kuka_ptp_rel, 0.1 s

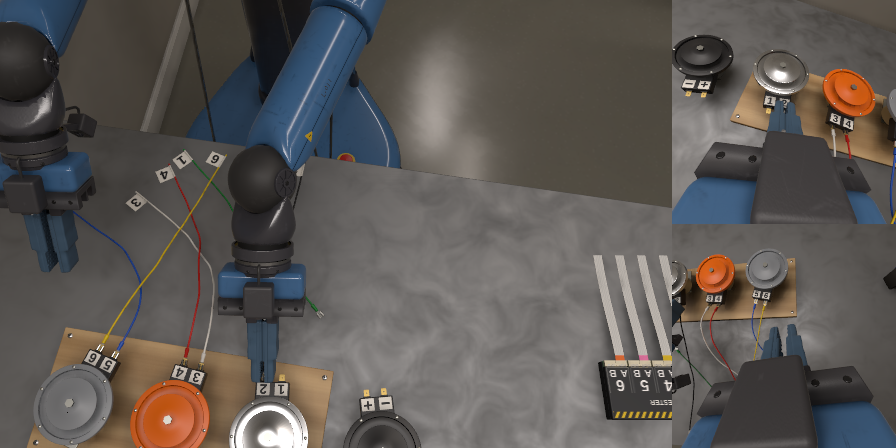R joints -5 -1 111 -3 -68 5, 572 -186 119, 67 0 -74, 0 -100 0, 12. L joints -22 15 72 -32 -36 39, 683 53 60, 84 1 -54, 1 -100 0, 4. Torso joints 761. Camera 773 140 775, -36 -1 -93, -3 100 0

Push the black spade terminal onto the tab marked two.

L: PTP_REL {A1 0.05, A2 0.00, A3 0.06, A4 0.25, A5 -0.04, A6 -0.24}
